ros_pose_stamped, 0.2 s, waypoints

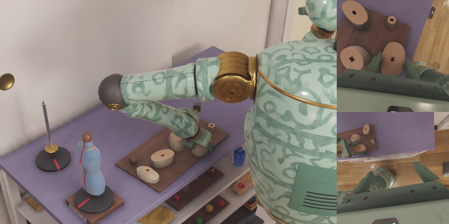R 412 19 323, 21 32 -92, 84 -54 0, 110. L 305 312 33, 51 -26 -82, -45 -89 0, 55. Base. Camera -1026 291 1173, 79 8 -60, 10 -99 0
right_pose: {position: {x: 0.4115, y: 0.0185, z: 0.3232}, orientation: {x: -0.860, y: -0.470, z: -0.174, w: 0.093}}
right_gripper: {position: 0.1100}
left_pose: {position: {x: 0.3051, y: 0.3119, z: 0.0332}, orientation: {x: 0.927, y: -0.223, z: 0.293, w: 0.070}}
left_gripper: {position: 0.0551}
base: {forward: 0.0000, left: 0.0000, turn_left: 0.000}

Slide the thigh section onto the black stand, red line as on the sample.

right_pose: {position: {x: 0.4115, y: 0.0185, z: 0.3232}, orientation: {x: -0.863, y: -0.465, z: -0.174, w: 0.092}}
left_pose: {position: {x: 0.3053, y: 0.3120, z: 0.0398}, orientation: {x: 0.926, y: -0.221, z: 0.296, w: 0.074}}
left_gripper: {position: 0.0531}
base: {forward: 0.0000, left: 0.0002, turn_left: 0.000}
